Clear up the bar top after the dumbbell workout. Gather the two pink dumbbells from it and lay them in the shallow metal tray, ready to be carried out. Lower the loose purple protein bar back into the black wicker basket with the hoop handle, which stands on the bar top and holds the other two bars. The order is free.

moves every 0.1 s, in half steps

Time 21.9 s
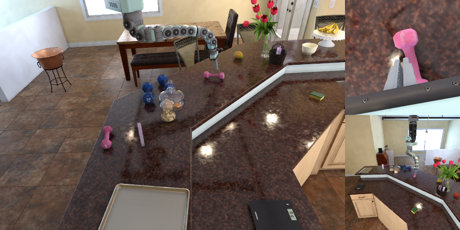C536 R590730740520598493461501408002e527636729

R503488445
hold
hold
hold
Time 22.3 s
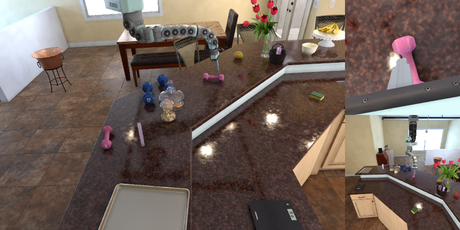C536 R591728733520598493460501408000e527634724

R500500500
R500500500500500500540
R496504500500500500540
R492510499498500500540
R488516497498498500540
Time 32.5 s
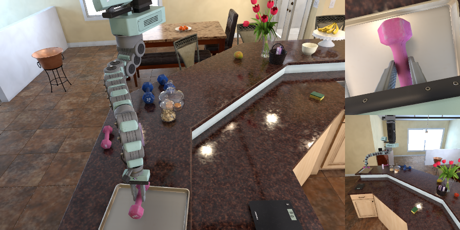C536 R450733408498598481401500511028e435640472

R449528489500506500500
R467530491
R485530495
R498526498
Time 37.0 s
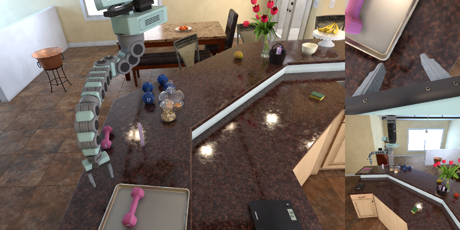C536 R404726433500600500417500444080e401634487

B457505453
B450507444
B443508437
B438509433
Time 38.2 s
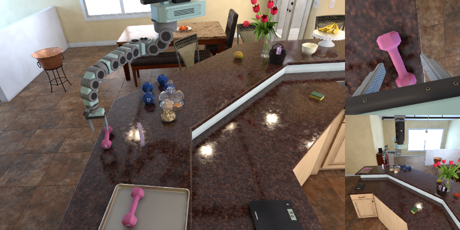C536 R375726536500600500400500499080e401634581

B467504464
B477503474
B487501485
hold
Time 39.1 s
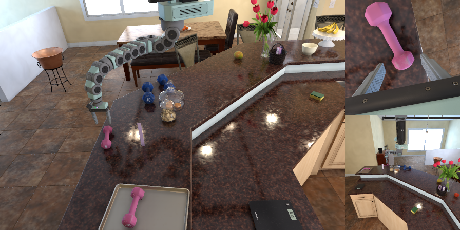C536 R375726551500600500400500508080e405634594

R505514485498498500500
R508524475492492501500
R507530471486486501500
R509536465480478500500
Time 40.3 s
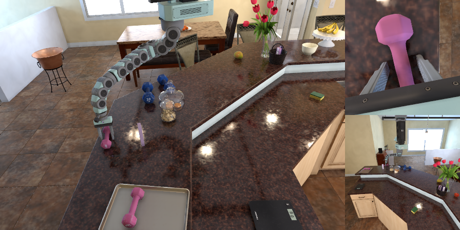C536 R380750538504598480401501485062e407656593

R498504500
hold
hold
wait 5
R502502500500500500460
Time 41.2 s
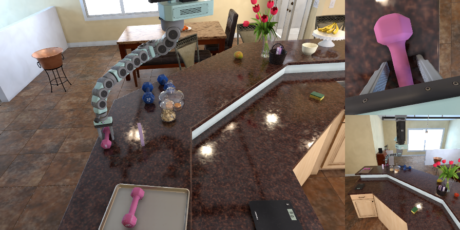C536 R380751538503598480401500485062e407656594

R502502500500500500460
R500500502500500500460
hold
R500500500500500500460
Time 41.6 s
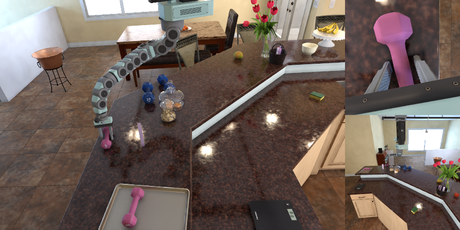C536 R380751538503598480401500485046e407656594

R502500498500500500460
R500500500500500500460
R500500500
hold
hold
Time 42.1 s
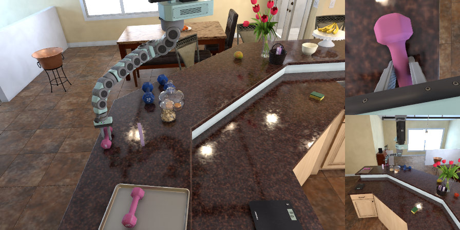C536 R380751538503598479401500485028e407656594

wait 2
R500498500
R500492500
R500480500
R498464500
R486450503498502500500
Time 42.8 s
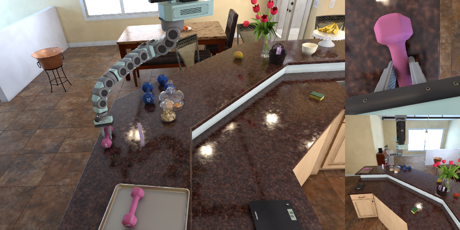C536 R380749538503598480401500485028e407654594

R471440513498506500500
R458444522500514500500
R452452523500524500500
R446460527498532500500
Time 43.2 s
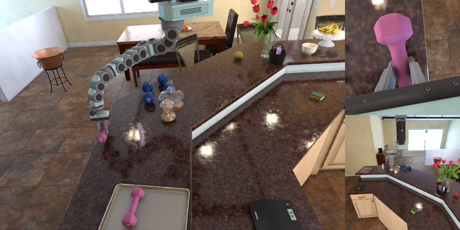C536 R375741541502598480400500492028e404648598

R443462534498534502500
R441462538500536502500
R442464540500536500500
R444466542500536500500
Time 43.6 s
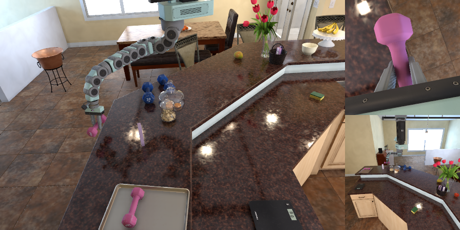C536 R362734550496598480402500521028e400643604

R444468544500536500500
R448468541500534500500
R450468541500532500500
R455470538500528502500
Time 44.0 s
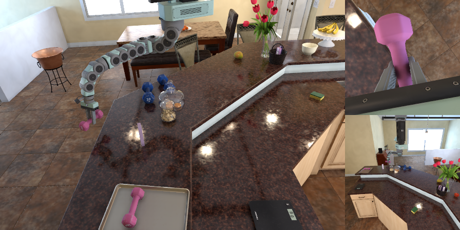C536 R352729559491598482411500546028e396639609

R461474534500524502500
R469478529500520500500
R476482522500516500500
R481484516500512500500
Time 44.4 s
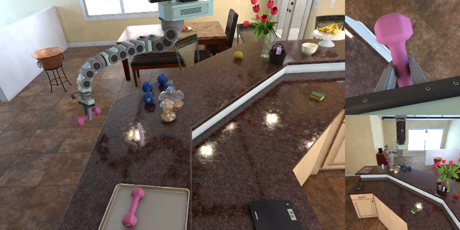C536 R346726565488598483418500558028e394636612

R489486509500508500500
R492486505
hold
hold
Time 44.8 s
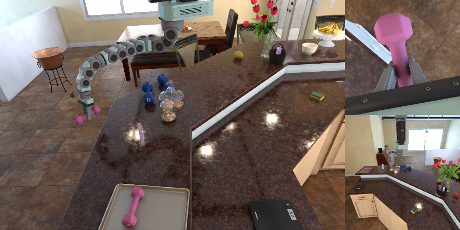C536 R344726567487598484421500562028e393635613

hold
hold
R498490498498502500500
R496490498
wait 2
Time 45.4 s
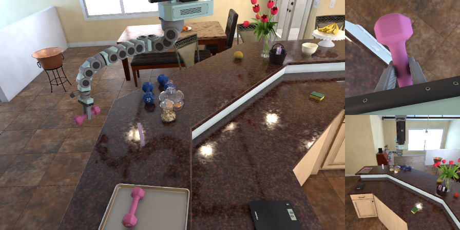C536 R344726567487598483422501562028e393635613

hold
hold
B503500505
B507500513
R496488496 B511500523
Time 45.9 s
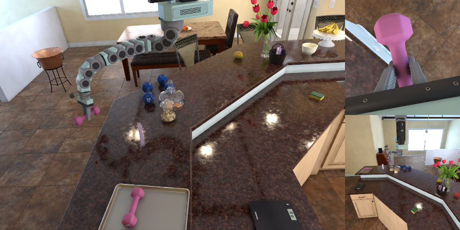C536 R344726565488598483421501562028e392635611

B515501532
B520501540
B524501548
B527501555
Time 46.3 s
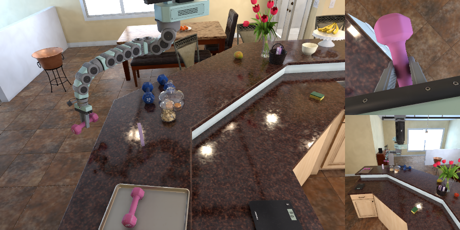C536 R348726544489598482415501553028e392635592

B530502562
B533502568
B536502572
B537503575
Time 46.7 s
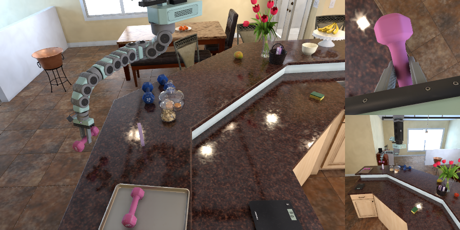C536 R362725506493598480406501535028e395635560

B538503578
B539503580
R500490498 B539503580
B538503578
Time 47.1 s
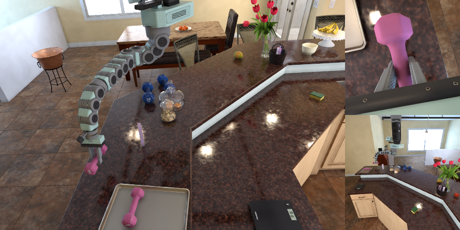C536 R388725464498598479401500512028e408635524

B537502577
B536502574
B535502570
B532502565
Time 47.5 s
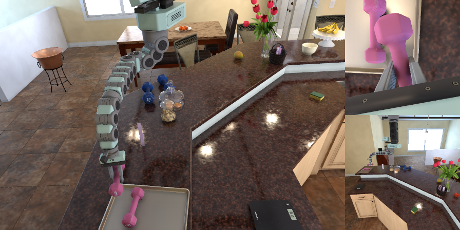C536 R428725427503598480401500486028e428635495

B529502559
B525502552
B522501544
B518500536
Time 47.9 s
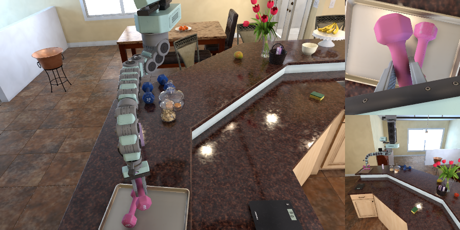C536 R457725410507598480405500470028e446635476

B513500528
B509500519
B505500509
hold
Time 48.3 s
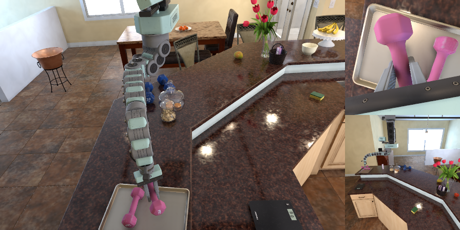C536 R468726405508598481407500464028e453635470

hold
hold
hold
R502494498
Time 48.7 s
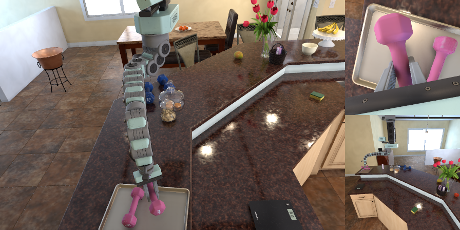C536 R468726405508598481407500464028e453635471

R504500496
R506506495500504500500
R505508493498510502500
R506508495498514502500
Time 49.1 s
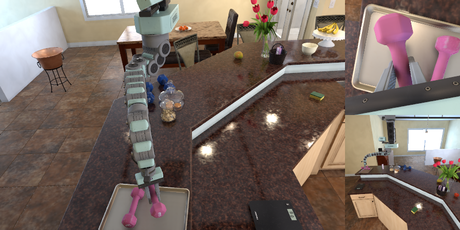C536 R469729404506598480405500468028e455637470

R504506496500518500500
R505504493500520500500
R503504492500522500500
R507506493500522500500
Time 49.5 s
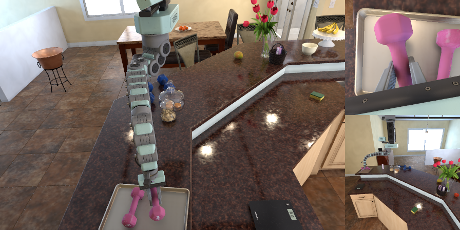C536 R470733403504598480401500483028e458637468

R506506495500522500500
R504506496500522500500
R504506496500522500500
R505506493498522500500
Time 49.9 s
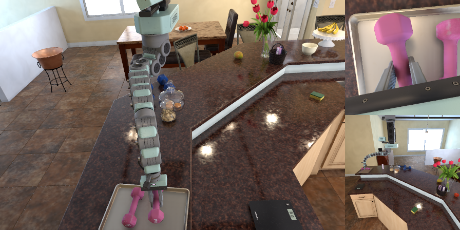C536 R471736403500598480400500500028e462638467

R505506493498522500500
R507514493498520500500
R509524493500516500500
R508532497500510500500
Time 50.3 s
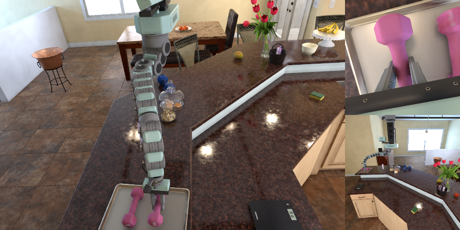C536 R472742402497598480401500514028e466642465

R504532496
R502526496
R502518496
R502512498
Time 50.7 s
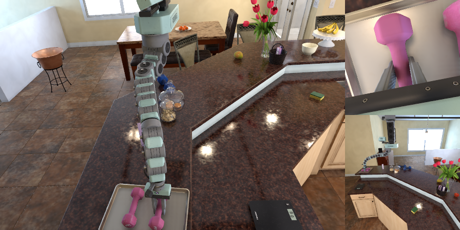C536 R473750402497598480401500514028e467651465

R500504496
hold
R500494496
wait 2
R500502496500500500526
hold
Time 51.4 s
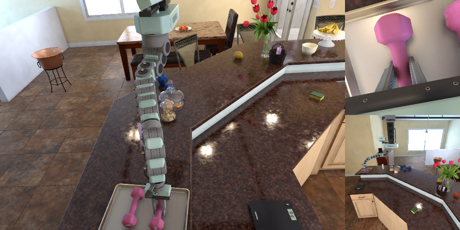C536 R473750402497598479401500514028e467652466

hold
hold
hold
hold
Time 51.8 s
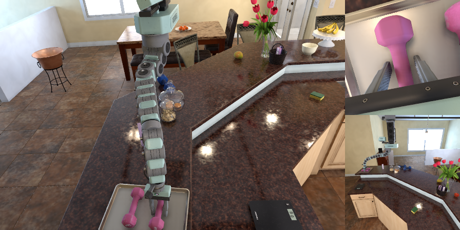C536 R473750401497598479401500514054e467653466

hold
hold
R500496500
R500486500
R500468500
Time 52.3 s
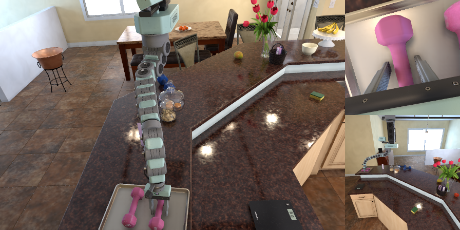C536 R473750402497598479401500514054e467652466

R500446500
R492428505502494500524
R479414514504484500500
R464412520506470499500
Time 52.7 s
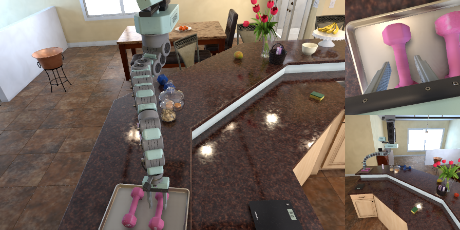C536 R472738402498598479401500511054e464636466

R457422528510454501500e429482531
R455430532512444501500e423506534
R445432537512438501500
R440434540514434501500
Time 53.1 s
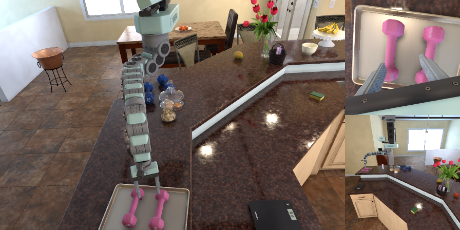C536 R463721408502599484402499478074e451631472

R436434544514432503500
R436436548513432505500
R438436548511432507500
R442440548511436507500
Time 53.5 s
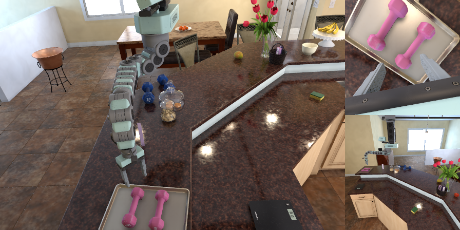C536 R448706418503600494428498431078e440625477

R450448543511444505500
R461460532509456505500
R474474523506470503500
R485484515504482502500
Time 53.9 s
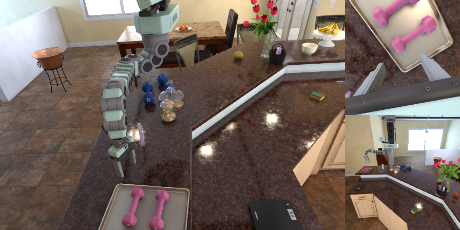C536 R441698425501600499452499412078e435620480

hold
hold
hold
hold
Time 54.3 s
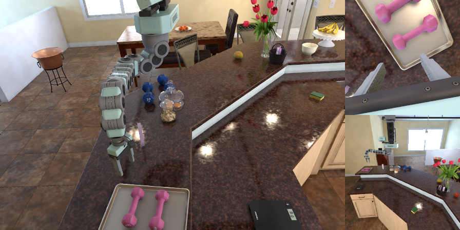C536 R439696426500600500457500410078e435620481

hold
hold
R498500502
R498502504
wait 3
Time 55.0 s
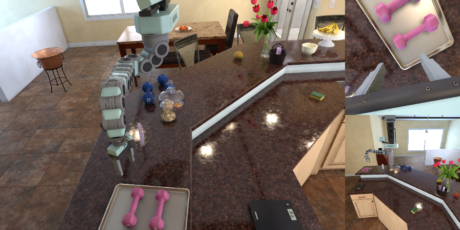C536 R439696427500600500457500410078e435620481

hold
B497498502
B492493506
B486488510
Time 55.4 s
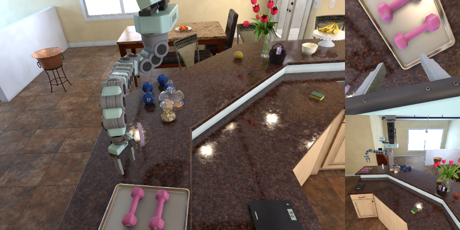C536 R440696429500600500458500409078e435620482

B480482514
B475477519
B470473523
B465469526
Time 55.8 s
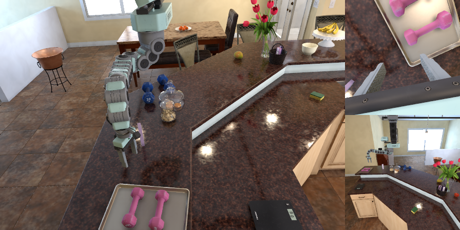C536 R442696438500600500463500407078e434620492

B461465529
B458461532
B455458534
B452456536
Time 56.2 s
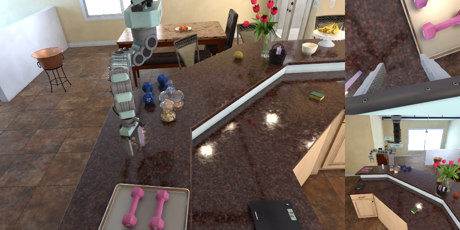C536 R445696459500600500473500404078e432620509

B451454538
B450453539
B449452539
B449453539
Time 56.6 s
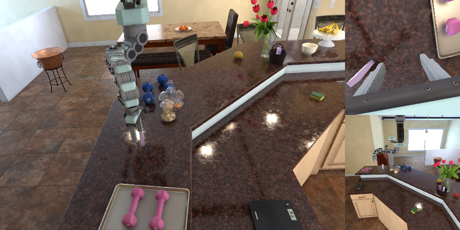C536 R446696482500600500485500401078e426620530

B450454538
B451455537
B453457535
B456459533
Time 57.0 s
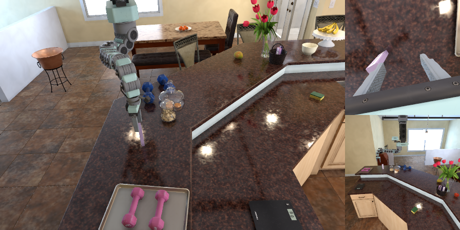C536 R444696501500600500495500400078e419620549

B460463531
B464466528
B468471525
B472475521
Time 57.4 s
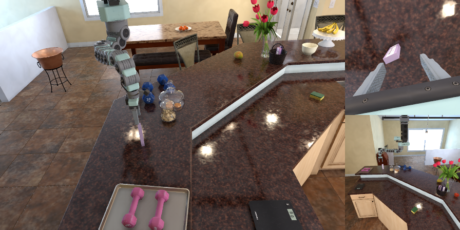C536 R441696518500600500505500400078e412620563

B477480517
B483485513
B489490508
B495495504
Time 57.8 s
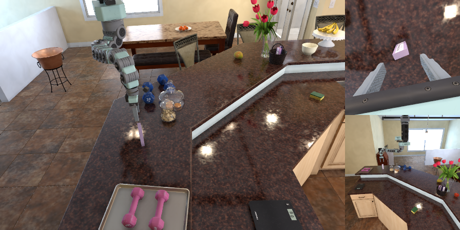C536 R439696525500600500508500400078e408620569

hold
hold
hold
hold
R500510502500498500488
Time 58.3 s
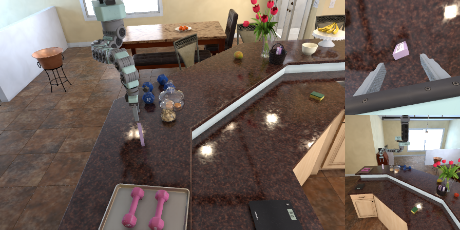C536 R439696525500600500508500400078e408620569

R500522502500496500500
R500534504500488500500
R500544502500480500500
R500562502498478500500
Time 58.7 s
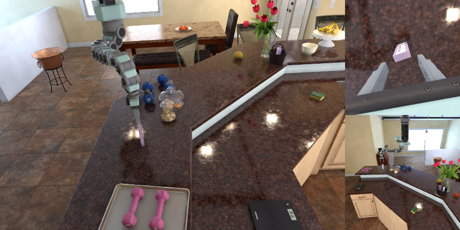C536 R439703525500600501516501401066e409623570

R500574504498480500500
R500576504498486500500
R500566500
R500548498498500498500
